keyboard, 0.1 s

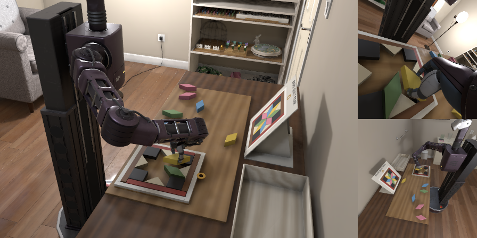R 17 747 917, -1 100 1, -48 -1 88, 22, tips 13 14 105, 13 61 105, 5 36 57, -9 35 50, -18 34 46. Base. Camera 824, 2 54 84, 100 -3 0

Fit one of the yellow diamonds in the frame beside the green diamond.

> f3 e1 x15
